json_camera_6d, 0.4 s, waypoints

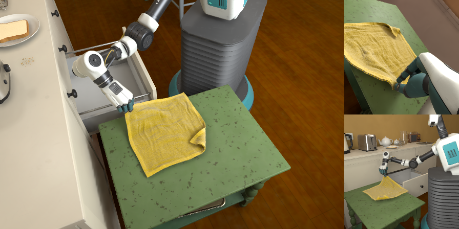R -170 -22 952, 7 60 80, 82 43 -39, 0, tips 14 37 125, 16 53 126, 6 44 69, -10 41 61, -22 40 55. Camera 1383, 0 -60 -80
{"arm": {"position": [-0.170, -0.022, 0.952], "rotation": [0.573, -0.678, 0.460, 0.817, 0.427, -0.387], "gripper": 0.000, "thumb": [0.014, 0.037, 0.125], "index": [0.016, 0.053, 0.126], "middle": [0.006, 0.044, 0.069], "ring": [-0.010, 0.041, 0.061], "little": [-0.022, 0.040, 0.055]}}

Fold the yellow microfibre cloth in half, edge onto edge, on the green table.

{"arm": {"position": [-0.136, 0.012, 0.879], "rotation": [0.751, -0.560, 0.349, 0.647, 0.520, -0.558], "gripper": 0.001, "thumb": [0.016, 0.046, 0.123], "index": [0.017, 0.046, 0.124], "middle": [0.006, 0.044, 0.069], "ring": [-0.010, 0.041, 0.061], "little": [-0.021, 0.040, 0.056]}}
